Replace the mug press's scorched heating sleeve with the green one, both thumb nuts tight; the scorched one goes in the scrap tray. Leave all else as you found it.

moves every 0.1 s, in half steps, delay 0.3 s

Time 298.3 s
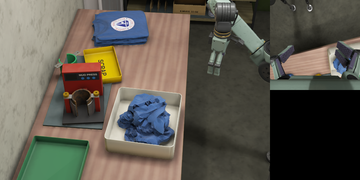C544 R573794594500600500460500408120e584777672

hold
R500496500
R500486500e500486500
R500474500e500472500
R500462500e500462500
R500454500e500458498
R500448500e501454496
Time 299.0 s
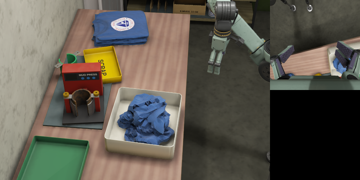C544 R573790594500600500460500408120e584773672

R500452500e500454498
R500458500e500456500
R500458500e500458500
R500458500e500460500
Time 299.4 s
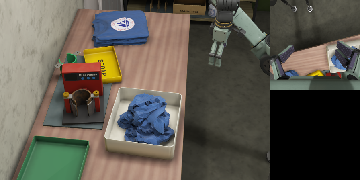C544 R573780594500600500460500408120e584764672

R500462500e500460500
R500462500e500460500
R500460500e500460500
R500462500e500460500
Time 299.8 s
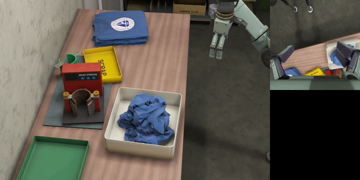C544 R573770594500600500460500408120e584755672

R500458500e500458500
R500458500e500458500
R500458500e500458500
R500468500e498462502
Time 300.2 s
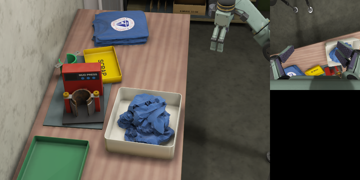C544 R573763594500600500460500408120e584746672

R500476500e497468504
hold
hold
hold
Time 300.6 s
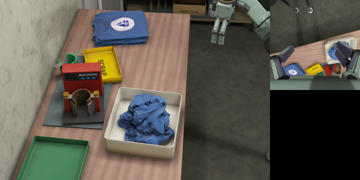C544 R573755594500600500460500408120e584738672

hold
hold
hold
B504503501
B512508502
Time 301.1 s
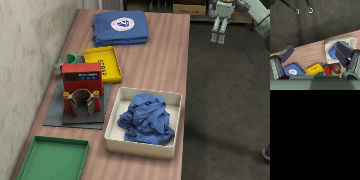C544 R573755594500600500460500408120e584738672

B522514504
B531520507
B539525508
B545530509
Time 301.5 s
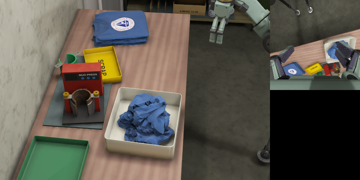C544 R566755592500600500461500408120e578738671

B551533510
B554535511
B556536512
B556537512
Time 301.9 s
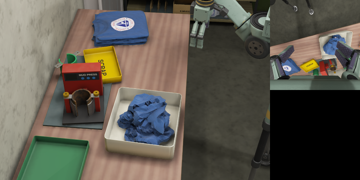C544 R546755585500600500463500407120e554738664

B554536511
B552535511
B547531510
B542527509
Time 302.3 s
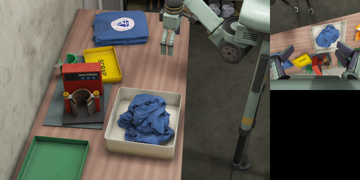C544 R519755575500600500467500406120e524738654

B535523507
B527517505
B517511503
B508505502
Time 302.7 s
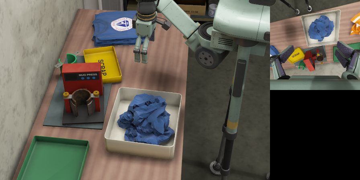C544 R498755566500600500469500405120e501738645

hold
hold
hold
hold
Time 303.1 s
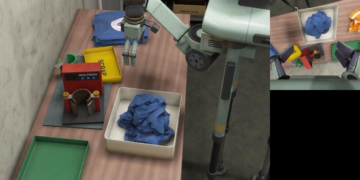C544 R493755564500600500470500405120e496738643

hold
E499501
E488514
E467539
E444566
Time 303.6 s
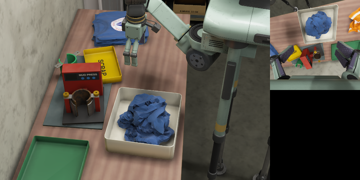C544 R493755564500600500470500405120e496738643

E434578
E442568
hold
hold
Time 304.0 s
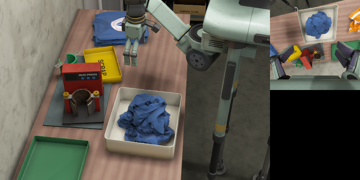C544 R493755564500600500470500405120e496738643

hold
hold
hold
hold
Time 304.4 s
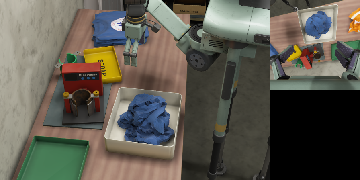C544 R493755564500600500470500405120e496738643

hold
R482518505500512500460
R463538512500526500460
R443558517500550500460
R433570520500570500460
R427574522500586500460e504524532
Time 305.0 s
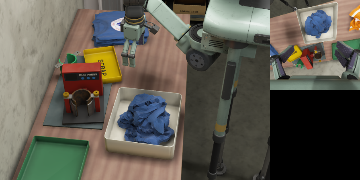C544 R488761566500600500457500410110e496739645

R425576522498596500460e500526526
R423576522498600502460e489536523
R423576522500600502460e491528519
R429572520500596500466e491528513
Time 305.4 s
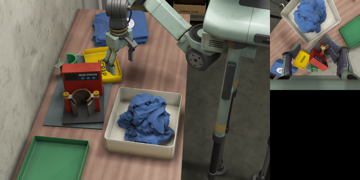C544 R472777570501600500411501455074e497743651

R435568520500598502500e489530511
R443558517500594502500
R453546513500582502500e494514504
R469530510500558502500e488524503
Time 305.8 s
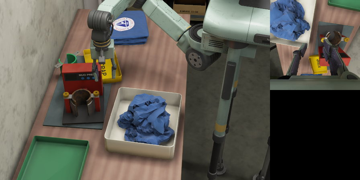C544 R459790574501600500401501517042e495750654

R478520507500536502500e490522503
R490510503500518500500
hold
R500500500
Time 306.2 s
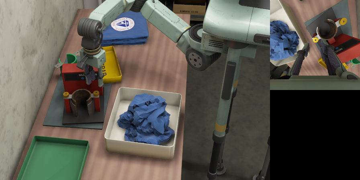C544 R451798577500600500420500560036e493754655

hold
R500500500
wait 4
R500504500500510500500
R502510498500520500500
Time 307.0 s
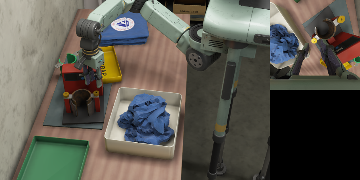C544 R451798577500600500420500561036e492754655

R502512498500538500500
R502512498500554500500e500504504
R502512500500566500500e496512504
R500512500500572500500e502500504
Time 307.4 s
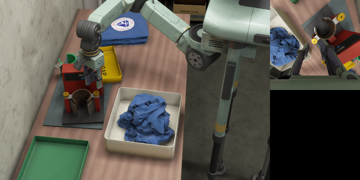C544 R451800576500600500431500572036e493753655

R500512500500576500500e498508504
R502510500500576500500e496510502
R500510500500576500500e502498502
R500510500500576500500e502500502
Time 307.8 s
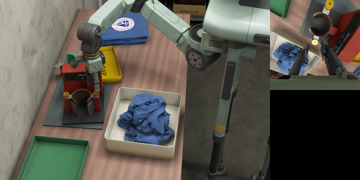C544 R451802576500600500476500597036e493755656

R500508500500576500500e498510504
R500510500500578500500e500500500
R500508500500576500500e498506502
R500506500500576500500e496510502
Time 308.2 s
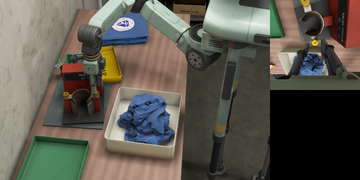C544 R451805576500600500538500593036e492756656

R500506500500574500500
R500504500500576500500e502498500
R500504500500576500500e496508500
R498504500500574500500
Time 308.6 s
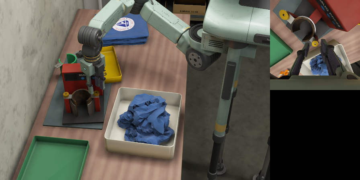C544 R451806576500600500581500558036e493756656

R500502500500570500500
R502500500500564500500e510482499
R500500500500544500500
R500502500500528500500
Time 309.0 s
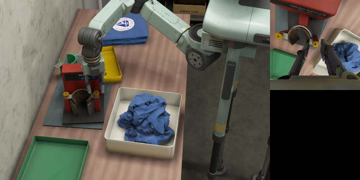C544 R451807576500600500600500508036e493754656

R500500500500514500500
hold
hold
hold
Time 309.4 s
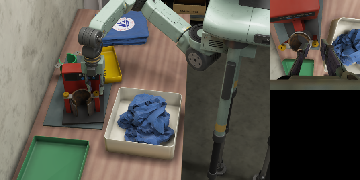C544 R451807576500600500599500489036e494752656

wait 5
R500508500
R500514500500498500500
R500518500
R500516498
R500512498
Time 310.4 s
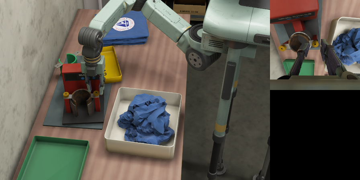C544 R451808576500600500599500490036e494753656

R500510500
hold
R500504500500500500478
hold
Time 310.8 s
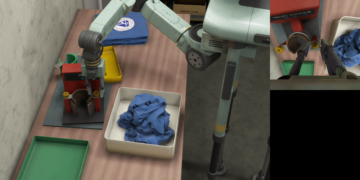C544 R451811576500600500600500490036e493754656

R500500500
hold
hold
hold
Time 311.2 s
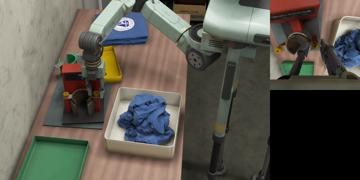C544 R451812576500600500600500490025e493754656

hold
hold
R500500500500492500490
R500500500500450500500
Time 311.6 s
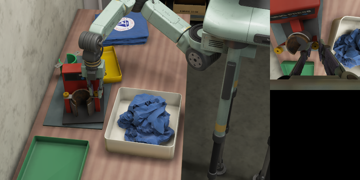C544 R451812576500600500600500490021e493754656

R500500500500404500500
R500500500500384500500
R500500500500380500500e482544503
R500500500500380500500
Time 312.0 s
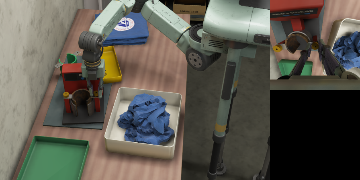C544 R451812576500600500597500525021e492757657

R500500500500380500500
R500500500500380500500
R500500500500380500500e498506500
R500500500500380500500
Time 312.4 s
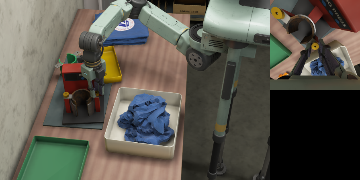C544 R451812576500600500551500586021e489766657

R500500500500378500500e504492502
R498500500500380500500
R498500500500378500500e500504502
R498500500500378500500e502496502
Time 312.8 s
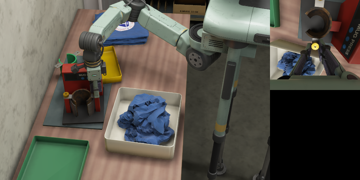C544 R452812576500600500456500590021e488767657

R500500500498380500500
R500500500498380500500e502498502
R500500498500380500500e502494500
R500500498500378500500e502496502
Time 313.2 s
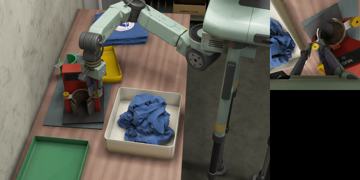C544 R452812576500600500405500531021e488768657

R500500498500380500500e502496502
R500500498500380500500
R500500498498376500500e502498502
R500500498498380500500
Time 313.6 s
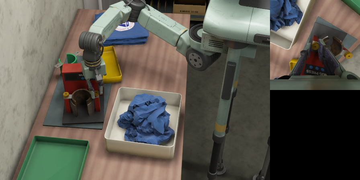C544 R451812577500600500415500447021e489767657

R500500498500382500500e498506500
R500500498500376500500e502496502
R500500498500380500500
R500500500500378500500
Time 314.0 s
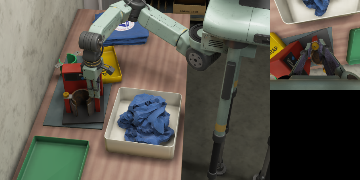C544 R451812576500600500489500401021e488768657

R502500500500386500500
R502500500500428500500
R500500500500474500500
hold
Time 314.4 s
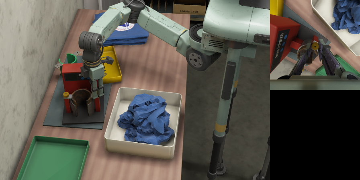C544 R451812576500600500570500429021e487771657

hold
R500500500500500500510
hold
hold
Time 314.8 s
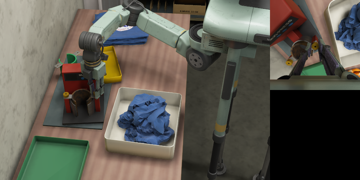C544 R451812576500600500583500445021e487772657

hold
R500500500500508500500
R500500500500550500500
R500500500500594500500
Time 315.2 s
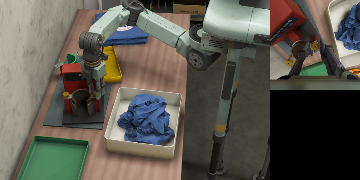C544 R451812576500600500584500445031e487772657

R502498500500616500500
R502500502500620500500
R500500502498622500500e516458501
R500500500498618500500
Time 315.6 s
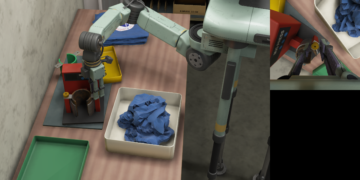C544 R451812576500600500541500409031e488768657

R500498500500620500500
R500500500500620498500e512470497
R500500500498622500500e504492500
R500500500500622500500e502498502
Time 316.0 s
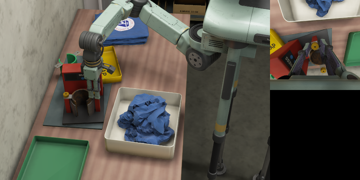C544 R451811576500600500445500417031e491759657

R500500500500620500500e498504500
R500500500500620500500e500500500
R500500500500620500500e500504502
R500500500500622500500e500500500
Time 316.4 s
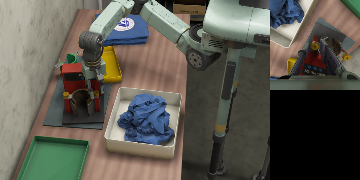C544 R451811576500600500402500480031e492758657

R500500498500622500500e498504500
R500500500500622500500e500500500
R500500500500622500500e498504500
R500500500500620500500
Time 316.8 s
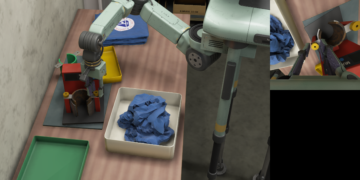C544 R451811576500600500423500563031e492758657

R500500500500622500500e500500500
R500500500500618500500e500500500
R500500500498622500500e498508502
R500500500500622500500e502496500
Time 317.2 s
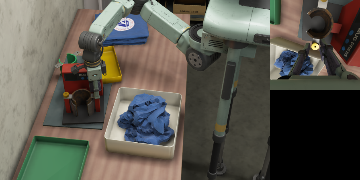C544 R451811576500600500501500600031e492757657

R500500500500622500500e496506498
R498500500500620500500e500496498
R500500500500620500500
R500500500500614500487
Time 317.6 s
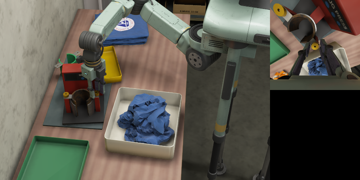C544 R451811576500600500579500561031e492758657

R500498500500572500500
R500500500500526500500
hold
R500500500500492500500
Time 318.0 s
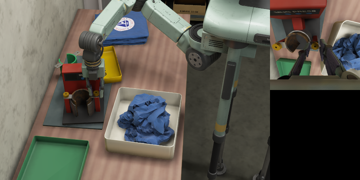C544 R451811576500600500600500491021e494752656

R500500500500450500500
R500500500500404500496e482542507
R500500500500382500500
R500500500500380500500
